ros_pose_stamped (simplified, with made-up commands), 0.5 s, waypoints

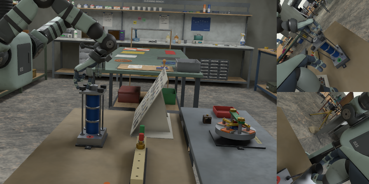R 397 -82 239, 0 0 -100, -97 -24 0, 14, tips 13 20 104, 12 58 105, 6 36 62, -8 34 55. L 412 174 251, 0 0 -100, -26 97 0, 52, tips 12 -7 105, 20 -71 105, 5 -71 105, -9 -34 55. Base. Camera 677 -1355 502, -4 98 -21, 100 5 4
right_pose: {position: {x: 0.3969, y: -0.0822, z: 0.2391}, orientation: {x: -0.788, y: 0.616, z: -0.001, w: 0.003}}
right_gripper: {position: 0.0142}
right_thumb: {thumb_x: 0.0126, thumb_y: 0.0205, thumb_z: 0.1045}
right_index: {index_x: 0.0125, index_y: 0.0583, index_z: 0.1052}
right_middle: {middle_x: 0.0056, middle_y: 0.0363, middle_z: 0.0622}
right_ring: {ring_x: -0.0083, ring_y: 0.0337, ring_z: 0.0552}
left_pose: {position: {x: 0.4123, y: 0.1741, z: 0.2509}, orientation: {x: 0.131, y: -0.991, z: -0.001, w: 0.000}}
left_gripper: {position: 0.0516}
left_thumb: {thumb_x: 0.0123, thumb_y: -0.0069, thumb_z: 0.1047}
left_index: {index_x: 0.0201, index_y: -0.0711, index_z: 0.1054}
left_middle: {middle_x: 0.0049, middle_y: -0.0713, middle_z: 0.1054}
left_ring: {ring_x: -0.0088, ring_y: -0.0336, ring_z: 0.0550}
base: {forward: 0.0000, left: 0.0000, turn_left: 0.000}

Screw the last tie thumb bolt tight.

right_pose: {position: {x: 0.3984, y: -0.0832, z: 0.2381}, orientation: {x: -0.728, y: 0.686, z: -0.001, w: 0.004}}
right_gripper: {position: 0.0000}
right_thumb: {thumb_x: 0.0142, thumb_y: 0.0409, thumb_z: 0.0987}
right_index: {index_x: 0.0154, index_y: 0.0388, index_z: 0.0995}
right_middle: {middle_x: 0.0056, middle_y: 0.0363, middle_z: 0.0592}
right_ring: {ring_x: -0.0083, ring_y: 0.0337, ring_z: 0.0532}
left_pose: {position: {x: 0.4123, y: 0.1740, z: 0.2509}, orientation: {x: 0.129, y: -0.992, z: -0.001, w: -0.001}}
left_gripper: {position: 0.0520}
left_thumb: {thumb_x: 0.0125, thumb_y: -0.0065, thumb_z: 0.1047}
left_index: {index_x: 0.0200, index_y: -0.0716, index_z: 0.1054}
left_middle: {middle_x: 0.0049, middle_y: -0.0721, middle_z: 0.1054}
left_ring: {ring_x: -0.0088, ring_y: -0.0344, ring_z: 0.0540}
base: {forward: 0.0002, left: -0.0004, turn_left: 0.000}
